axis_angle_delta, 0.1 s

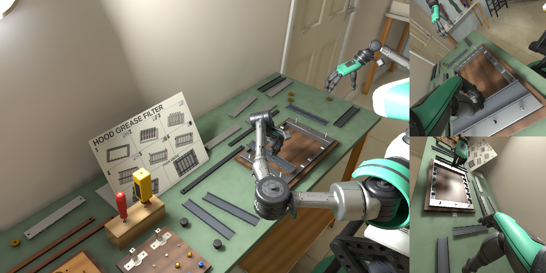R 472 -402 167, 0 0 -100, 63 78 0, 96, tips 15 -12 123, 21 106 124, 4 106 125, -13 107 122, -28 104 102. L 488 80 81, 0 4 -100, 1 100 4, 0, tips 15 -41 125, 24 -53 126, 6 -54 125, -10 -41 57, -22 -41 52. Base. Camera -43 1034 991, 54 -57 -62, -72 -69 1

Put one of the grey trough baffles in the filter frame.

right position: 0.0 0.0 0.0
left position: 0.1 -1.2 -1.3; rotation: -0.44 -0.22 0.87 0.9; thumb: 0.1 -1.1 -0.4; index: -0.1 0.5 -0.2; middle: 0.0 0.4 -0.2; ring: 0.0 -0.1 -0.1; little: 0.0 0.0 -0.1
base: 0.0 0.0 0.0
